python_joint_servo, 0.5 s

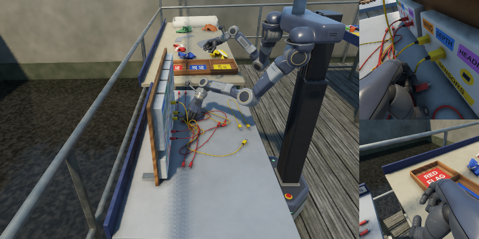R joints 88 37 -44 108 45 -80 40, 457 -466 244, 49 38 -79, 64 -76 3, 14, tips 17 27 106, 17 68 108, 6 43 74, -10 41 66, -21 39 60. L joints -9 43 -47 50 -18 -91 141, 609 90 17, 49 0 -87, -7 -100 -4, 12, tips 17 -28 106, 17 -66 108, 6 -43 74, -10 -40 66, -21 -39 60. Torso joints 613. Base. Camera 562 1380 809, 5 -85 -53, -100 -4 -3
right.servo_j([1.528, 0.647, -0.771, 1.887, 0.792, -1.390, 0.699])
right.gripper.move(0.014)
right.move_thumb(0.017, 0.027, 0.106)
right.move_index(0.017, 0.068, 0.108)
right.move_middle(0.006, 0.043, 0.074)
right.move_ring(-0.010, 0.041, 0.066)
right.move_little(-0.021, 0.039, 0.060)
left.servo_j([-0.159, 0.742, -0.813, 0.880, -0.310, -1.587, 2.462])
left.gripper.move(0.012)
left.move_thumb(0.017, -0.028, 0.106)
left.move_index(0.017, -0.066, 0.108)
left.move_middle(0.006, -0.043, 0.074)
left.move_ring(-0.010, -0.040, 0.066)
left.move_little(-0.021, -0.039, 0.060)
torso.move(0.613)
base.move(0.000, 0.000, 0.000)

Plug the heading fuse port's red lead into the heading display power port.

right.gripper.move(0.013)
right.move_middle(0.006, 0.043, 0.075)
left.servo_j([-0.128, 0.722, -0.813, 0.853, -0.318, -1.525, 2.452])
left.move_thumb(0.017, -0.028, 0.107)
left.move_ring(-0.010, -0.040, 0.067)
